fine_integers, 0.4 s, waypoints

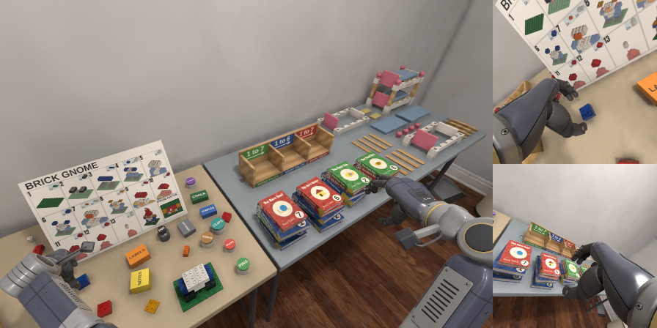R 435 -382 313, 44 0 -90, 90 -1 44, 59, tips 15 10 124, 24 83 125, 7 84 125, -10 40 66, -21 39 60. L 509 436 63, 0 -1 -100, -85 -52 0, 58, tips 15 -10 124, 24 -83 125, 6 -83 125, -10 -40 66, -21 -39 60. Base. Camera 117 -13 760, 75 -12 -65, -15 -99 0
43545,-38156,31313,19729,19596,4535,5879,1499,975,12441,2426,8337,12536,653,8372,12494,-959,4042,6573,-2103,3936,5966,50895,43553,6256,27335,-15364,40,5834,1496,-990,12418,2398,-8308,12498,639,-8339,12535,-978,-4043,6568,-2136,-3927,5957,0,0,0

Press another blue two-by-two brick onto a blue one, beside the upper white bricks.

43544,-38200,31290,19740,19600,4534,5850,1508,911,12444,2426,8317,12535,650,8450,12495,-962,4112,6558,-2078,3940,5973,50909,43693,5438,27389,-15364,23,5861,1449,-1029,12423,2396,-8326,12498,636,-8353,12539,-985,-4060,6533,-2112,-3929,5962,-6,12,-2
